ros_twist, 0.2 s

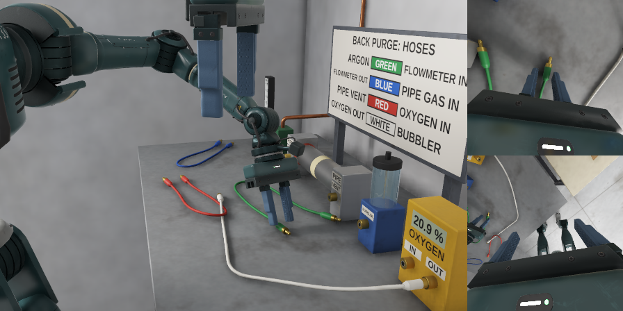R 483 -2 1202, 0 0 -100, 0 -100 0, 110. L 470 377 875, 29 -30 -91, -71 -71 1, 28. Base. Camera 630 -464 1288, -28 91 -31, 95 30 0

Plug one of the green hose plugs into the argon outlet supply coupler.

right_twist: {linear: {x: 0.000, y: 0.000, z: 0.000}, angular: {x: 0.00, y: 0.00, z: 0.00}}
right_gripper: {position: 0.110}
left_twist: {linear: {x: 0.004, y: -0.005, z: -0.034}, angular: {x: 0.00, y: 0.00, z: 0.00}}
left_gripper: {position: 0.029}
cmd_vel: {linear: {x: 0.000, y: 0.000}, angular: {z: 0.00}}
